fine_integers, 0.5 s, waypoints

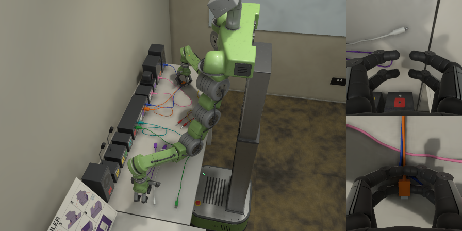R 372 -448 852, 8 24 -97, 96 -29 1, 0, tips 18 -6 132, 18 4 132, -18 16 130, -18 -16 130. L 350 526 925, 0 0 -100, 0 100 0, 14, tips 19 15 130, 18 -15 130, -18 -16 130, -18 15 130. Base. Camera -31 1261 2249, 20 -69 -70, -97 -24 -4
37188,-44760,85215,-23982,-17718,-3074,0,1820,-605,13169,1842,444,13206,-1843,1596,12976,-1842,-1592,12962,34973,52583,92460,-68,31384,-30,1444,1853,1521,13042,1842,-1523,13041,-1842,-1554,13045,-1842,1537,13047,0,0,0

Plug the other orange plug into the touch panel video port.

35059,-48085,85711,-20443,-21296,-2629,0,1823,1170,11712,1842,-2232,10833,-1842,-833,11409,-1842,739,11395,34974,52585,92459,-68,31383,-45,1429,1854,1514,13042,1842,-1582,13064,-1842,-1529,13032,-1842,1596,13058,11,2,2
